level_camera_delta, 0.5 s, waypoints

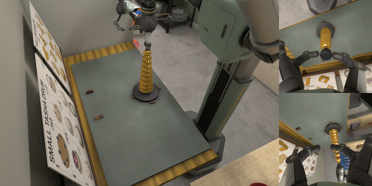R -66 523 929, 9 85 -52, 99 -1 15, 24, tips 0 -22 129, 23 102 129, 0 20 130, -23 102 129. L 35 476 721, 0 100 0, 3 0 -100, 32, tips 0 26 129, 23 -102 129, 0 -24 131, -23 -102 129. Base. Camera 1680, 0 74 67, 100 0 0

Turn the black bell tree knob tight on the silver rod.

R500500500500500500501t500500500i500500500m500500500r500500500 L499500499500435500492t500497499i500501501m500505499r500501501 B500500500
